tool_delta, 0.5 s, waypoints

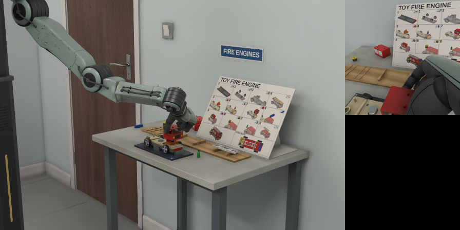R 4 539 1950, -39 78 49, 78 -1 63, 31, tips 19 22 149, 19 90 150, 8 54 76, -13 52 67. Base. Camera 648, 0 24 97, 100 0 0

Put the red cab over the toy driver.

R486500518500500500485t501522496i502479496m500499501r500500500
